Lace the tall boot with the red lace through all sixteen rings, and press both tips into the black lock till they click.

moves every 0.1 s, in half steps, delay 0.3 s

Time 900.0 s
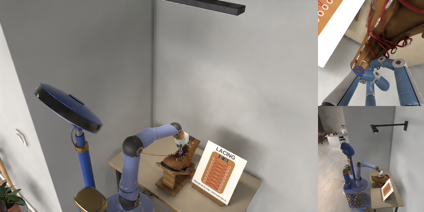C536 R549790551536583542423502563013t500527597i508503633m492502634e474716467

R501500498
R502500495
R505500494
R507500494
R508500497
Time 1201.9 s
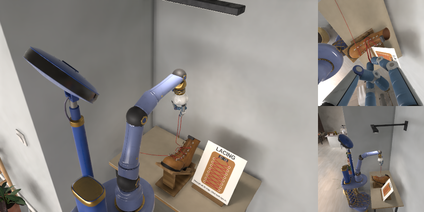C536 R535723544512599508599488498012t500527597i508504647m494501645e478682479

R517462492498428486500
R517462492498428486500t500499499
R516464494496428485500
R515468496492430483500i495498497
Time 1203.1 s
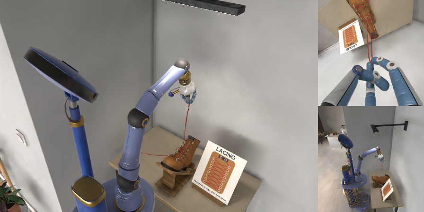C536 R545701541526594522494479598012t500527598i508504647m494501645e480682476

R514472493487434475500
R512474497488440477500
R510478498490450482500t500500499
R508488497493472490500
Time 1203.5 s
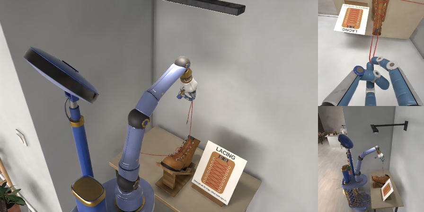C536 R548694540531591527445494583012t500527599i508504647m494501645e481682475

R503494499
R498498499501500498500t500500501i494497497
hold
Rt500501502
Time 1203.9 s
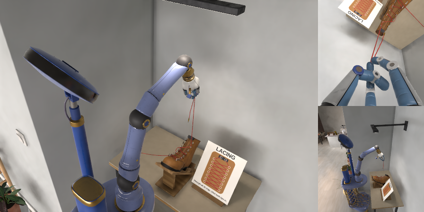C536 R550691539532590531423506563013t500527598i509505647m494501645e482682475

Ri495497497
Rt500500499
Rt500499499
hold
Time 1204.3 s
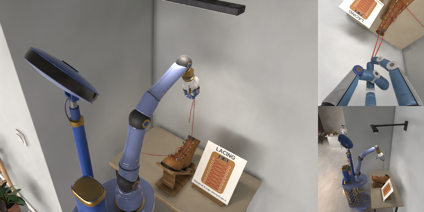C536 R550691539533589531423506564013t500527599i509505647m494501645e481682475

Rt500499499
hold
Rt500501500
Rt500501501
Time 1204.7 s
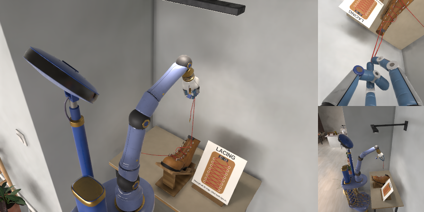C536 R550691539533589531423506564013t500527598i509505647m494501645e481682475

hold
Rt500501502
R501500498t500500501
R509512491497500503500t500499499
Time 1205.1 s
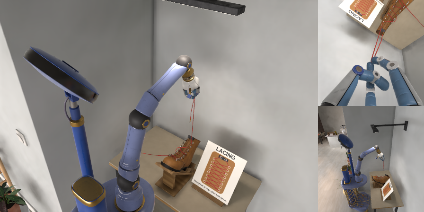C536 R550691539533589531423506564013t500527598i509505647m494501645e481682475

R516528483493500506500t500499499
R528546477490500508500t500499499i494497497
R532558473487500509500t500500499
R533562471484502510500
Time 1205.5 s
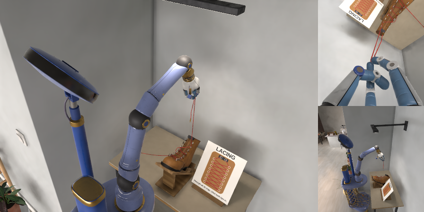C536 R551693538531590530423506563013t500527599i509504647m494501645e482682475

R532564473484502510500
R528568477486500511500t500500501
R524572480485500513500
R518574484485500513500t500501502
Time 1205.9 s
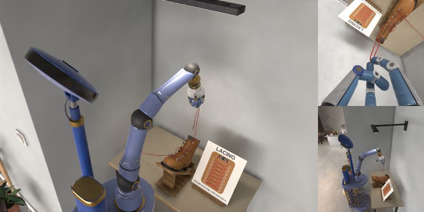C536 R557705532525595521423506563012t500527598i508504647m494501645e485683476

R516576490486500516500
R510576493488500517500t500500499
R506576496488500517500t500499499
R498572504488500517500
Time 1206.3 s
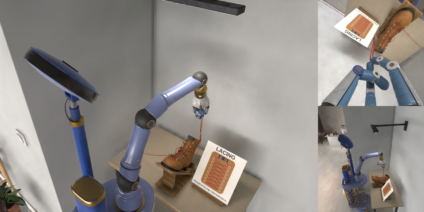C536 R562721528515598511422505563013t500527599i508504647m494501645e490685479

R490566513488500517500t500499499
R475542526491500509500t500500499
R462518536497500503500
R454498539t500501501
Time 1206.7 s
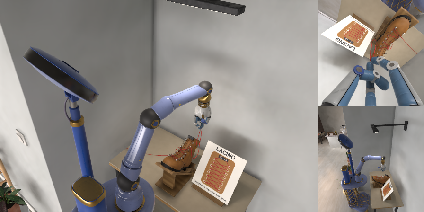C536 R562737528503600502422501562012t500527598i508504647m494501645e495688483

R455492537t500501502
R458492536
R458494536
R458496536t500499499
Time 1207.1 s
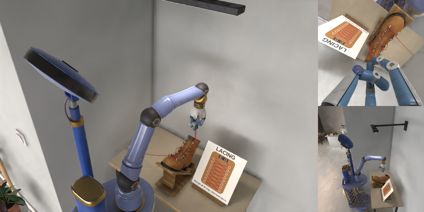C536 R554740536500600500422500562012t500527598i508504647m494501645e492687485

R461500533
R462502531
R460504530t500500499
R464510527
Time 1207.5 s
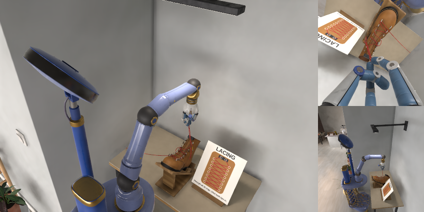C536 R545739543500600499422500562013t500527599i508504647m494501645e489687486

R470516522e487500509
R483524514t500500501
R490528508t500500502
R497530503t500501502
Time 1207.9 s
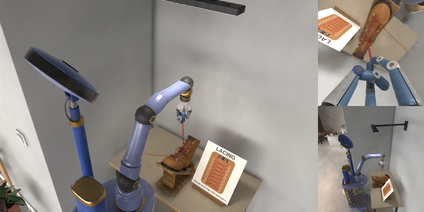C536 R538741549500600499422500562012t500527598i508504647m494501645e486687488

R498532499
R498532499t500500498
R500530500t500499499
R500528500
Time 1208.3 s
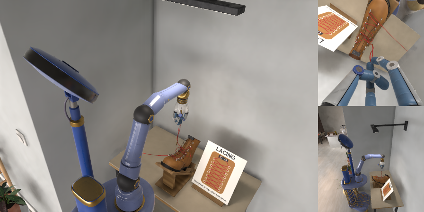C536 R536747551500600500422500562013t500527600i508504647m494501645e485687488

R500524500t500499499
R498514499
Rt500501500
Rt500501501
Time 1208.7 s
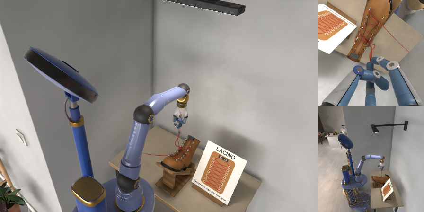C536 R535754551500600500422500562012t500527598i508504647m494501645e485687488

Rt500501502
Rt500500502
hold
Rt500499499
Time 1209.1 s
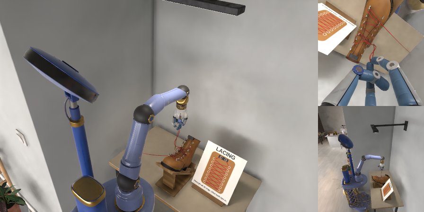C536 R535755551500600500422500562013t500527598i508504647m494501645e485687488

hold
hold
Rt500500499
hold
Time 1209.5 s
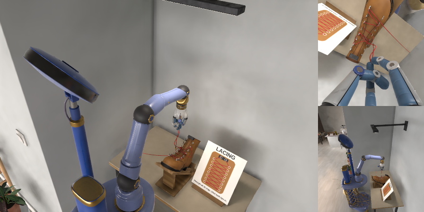C536 R535755551500600500422500562012t500527599i508504647m494501645e485687488

hold
Rt500500501
Rt500501502
hold
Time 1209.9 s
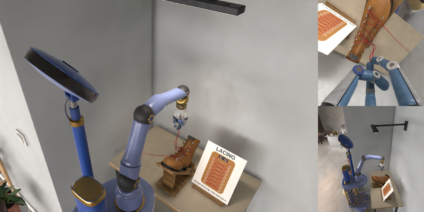C536 R535755551500600500422500562012t500527598i508504647m494501645e485687488

hold
Rt500499499
hold
hold
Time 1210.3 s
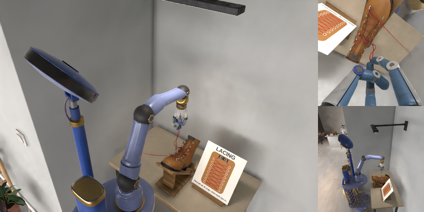C536 R535755551500600500422500562013t500528600i508504647m494501645e485687488

Rt500500499
hold
hold
Rt500500501
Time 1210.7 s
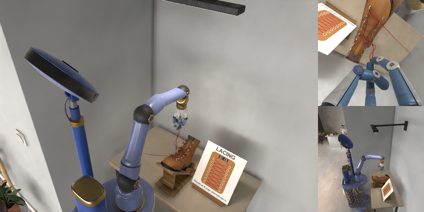C536 R535755551500600500422500562012t500527598i508504647m494501645e485687488

hold
Rt500501502
hold
Rt500500498
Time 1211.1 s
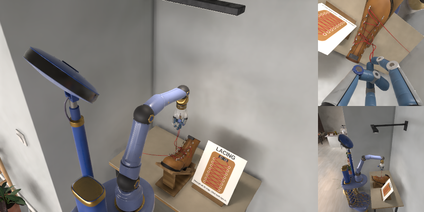C536 R535755551500600500422500562012t500527599i508504647m494501645e485687488

Rt500499499
Rt500499499
Rt500499499
R503508499
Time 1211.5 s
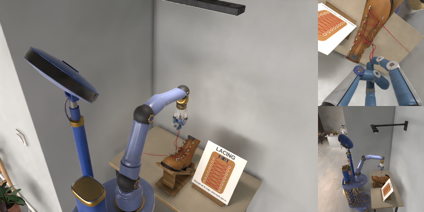C536 R535755551500600500422500562013t500527598i508504647m494501645e485687488

R505520498t500501500
R506528496t500501501
R506532496t500501502
R505532494t500500502
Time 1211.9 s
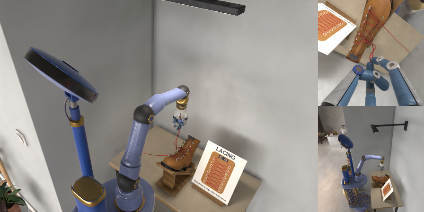C536 R536756551500600500422500562012t500526597i508504647m494501645e486687488

R507530494
R513526491t500499499
R521518483
R526512477
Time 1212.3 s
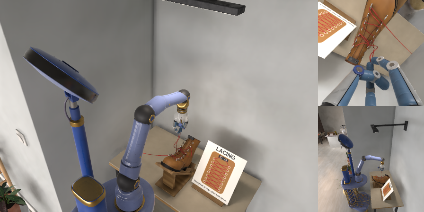C536 R537763550500600500422500562013t500527600i508504647m494501645e487687489

R529508474t500500499
R532508473505500502500
R535512470514502508500
R539514467521502512500t500500501
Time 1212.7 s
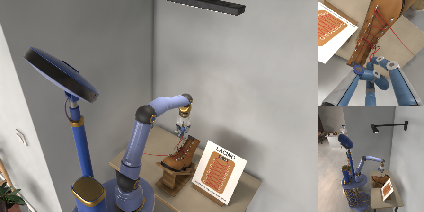C536 R542767546500600500422500562012t500527598i508504647m494501645e488688488

R539516467525502513500t500501502
R537520466524502515500
R536524468524502515500
R535528470524502515500t500499499
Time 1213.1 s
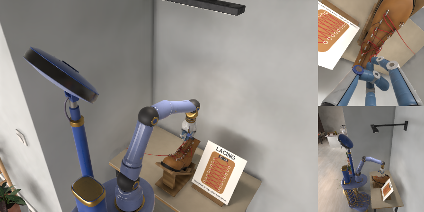C536 R550770539492599513423486562012t500527599i508504647m494501645e493687484

R530532472525504513500
R529534474523504512500
R528536473522504514500t500500499
R524534476520504513500
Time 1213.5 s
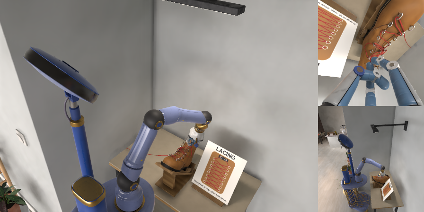C536 R556775534483594528426469560012t500527599i508504647m494501645e500689481

R522530479517504510500i495498497
R513518486510502507500t500500501
hold
R500502500t500501502
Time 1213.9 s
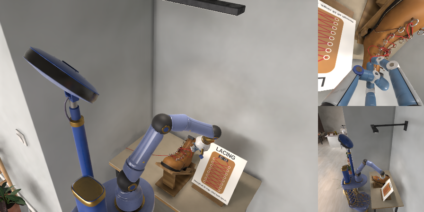C536 R562783529475586544432452555012t500527598i508504647m494501645e509693478

hold
Rt500500499
Rt500499499
hold
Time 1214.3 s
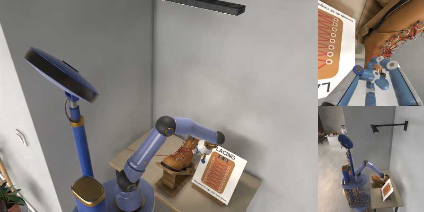C536 R563784528474585545433450554013t500528600i508504647m494501645e511694478

Rt500499499
Rt500500499
hold
Rt500501501
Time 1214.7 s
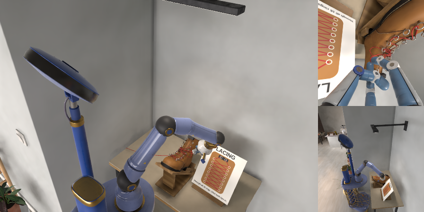C536 R563784528474585545433450555012t500527598i508504647m494501645e511694478

hold
Rt500501502
hold
Rt500499499
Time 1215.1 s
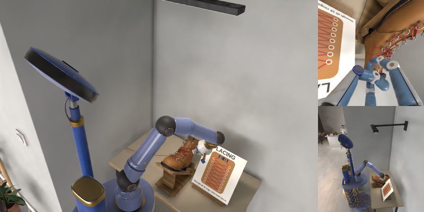C536 R563784528474585545433450555013t500527598i508504647m494501645e511694478

Rt500499499
hold
Rt500500499
hold
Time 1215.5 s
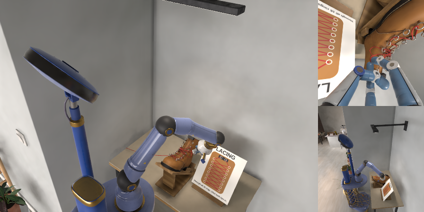C536 R563784528474585545433450555013t500527599i508504647m494501645e511694478

Rt500501500
Rt500500501
Rt500500502
Rt500500502
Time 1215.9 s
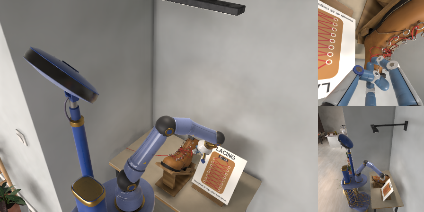C536 R563784528474585545433450555013t500527598i508504647m494501645e511694478

hold
Rt500500498
Rt500499499
Rt500499499
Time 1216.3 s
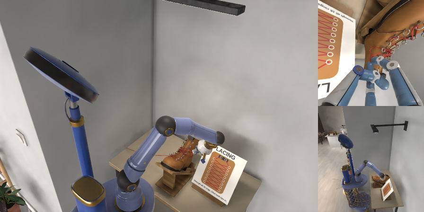C536 R563784528474585545433450555013t500527600i508504647m494501645e511694478

Rt500499499
Rt500500499
hold
Rt500501501
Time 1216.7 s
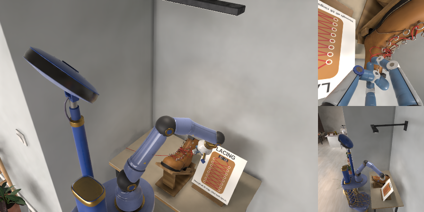C536 R563784528474585545433450555012t500527599i508504647m494501645e511694478

hold
Rt500501502
hold
Rt500499499
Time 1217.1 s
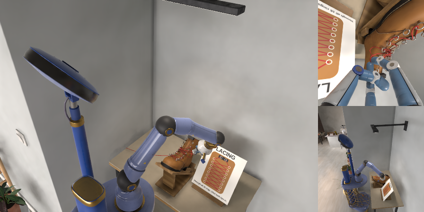C536 R563784528474585545433450555013t500527598i508504647m494501645e511694478

Rt500499499
hold
Rt500500499
hold
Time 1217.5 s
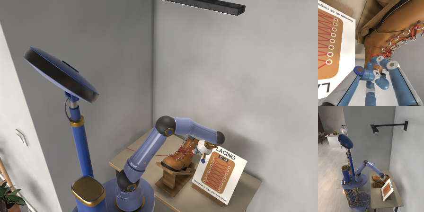C536 R563784528474585545433450555013t500527599i508504647m494501645e511694478

Rt500501500
Rt500500501
Rt500500502
Rt500500502
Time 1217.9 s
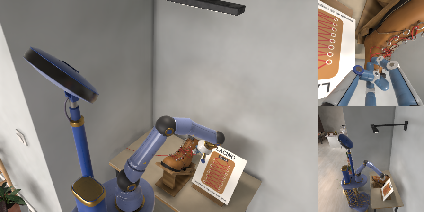C536 R563784528474585545433450555012t500527598i508504647m494501645e511694478

hold
R497512501t500500498
R494528504t500499499e506506511
R493540506504500502500t500499499
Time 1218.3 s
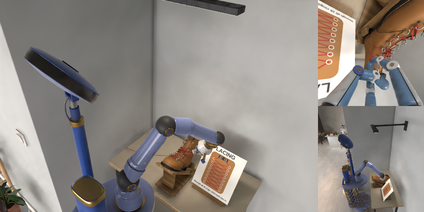C536 R563784528474585545433450555013t500527600i508504647m494501645e511694478

R492542507505500504500t500500499
R492544503509500513500
R492546503515500520500
R495544502519500522500t500500501
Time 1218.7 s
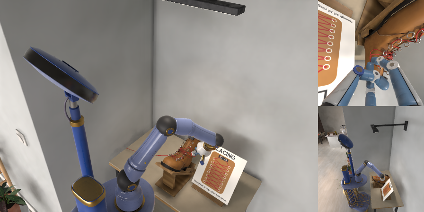C536 R562790529473584546433449554012t500527599i508504647m494501645e513696480

R492542503519500522500t500500502
R492538503517502521500
R492536503515502520500
R492530503512500517500t500500498i494498497
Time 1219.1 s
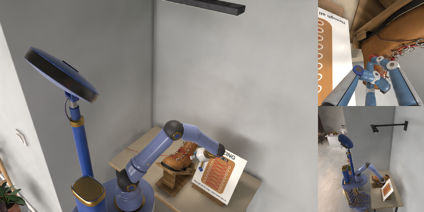C536 R560800530461574555441435547012t500527598i508504647m494501645e524705478

R489528504510500511500
R489526504506500507500
R490522502
R493512501
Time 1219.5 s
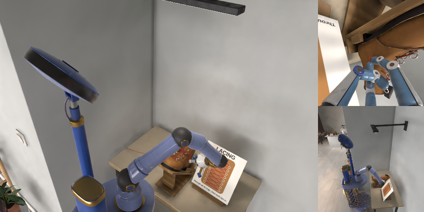C536 R558807532452562562451422539012t500527598i508504647m494501645e531712477

Rt500500501
hold
Rt500500502
Rt500501502
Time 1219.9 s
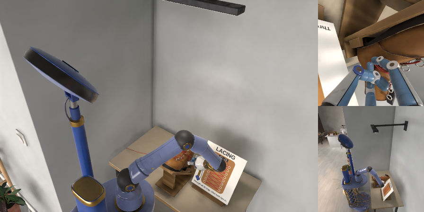C536 R556810532451560563452421539012t500527597i508504647m494501645e533714477

hold
Rt500500498
Rt500499499
hold
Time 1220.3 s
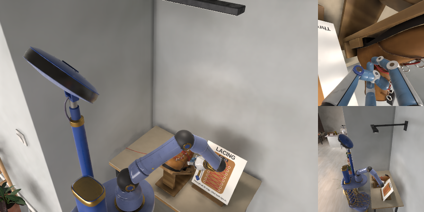C536 R556810532451561563452421539013t500528600i508504647m494501645e533714477

Rt500499499
Rt500500499
Rt500476529i496499484m500503488
Rt500467532i502502481m495506484
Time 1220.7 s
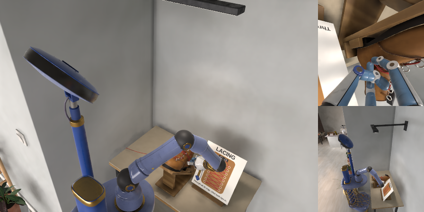C536 R556810532451561563452421539012t500527599i508504647m494501645e533714477

Rt500465527i508506479m489510482
Rt500472513i512508487m486512489
Rt500480509i507506497m493507497
Ri502501506m498501505
